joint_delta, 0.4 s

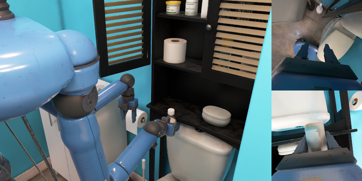R joints -3 1 104 8 -41 -9, 638 -169 885, 89 14 -43, -15 99 0, 57. L joints -16 30 80 0 -110 -147, 585 67 853, 0 0 -100, 29 -96 0, 52. Torso joints 630. Camera -233 -682 1576, 68 58 -45, 64 -77 -2

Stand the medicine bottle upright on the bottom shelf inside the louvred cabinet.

R477556619405332598490 L499500500499500500500
